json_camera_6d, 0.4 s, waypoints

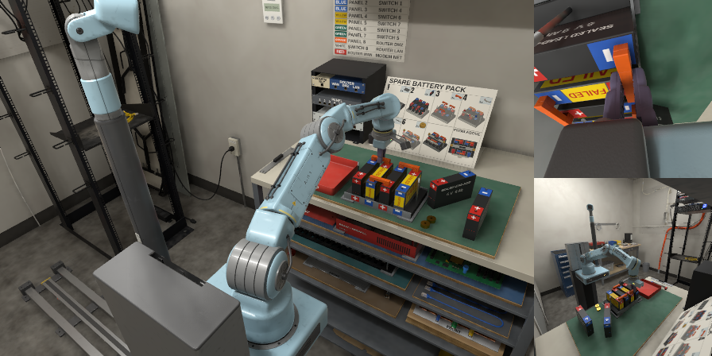R 401 -67 1349, 10 84 54, 60 -48 64, 11. Base. Camera 836, -9 -84 -54
{"arm": {"position": [0.401, -0.067, 1.349], "rotation": [-0.790, -0.262, 0.554, 0.605, -0.479, 0.636], "gripper": 0.011}, "base": [0.000, 0.000, 0.000]}

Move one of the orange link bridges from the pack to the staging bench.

{"arm": {"position": [0.397, -0.088, 1.334], "rotation": [-0.790, -0.262, 0.554, 0.605, -0.479, 0.637], "gripper": 0.000}, "base": [0.000, 0.000, 0.000]}
